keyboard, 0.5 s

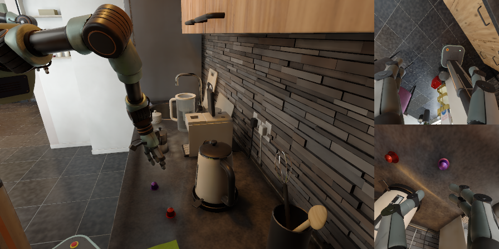R -129 488 737, 24 97 1, -59 14 79, 48, tips 0 -33 146, 12 32 147, -12 32 147. L -802 166 1184, 0 100 0, 80 0 -60, 126, tips 0 75 145, 12 -74 147, -12 -74 147. Camera 605, -1 40 92, 100 2 0

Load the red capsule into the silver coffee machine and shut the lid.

R> d35 f18 s96 k9 e7 j5 x1
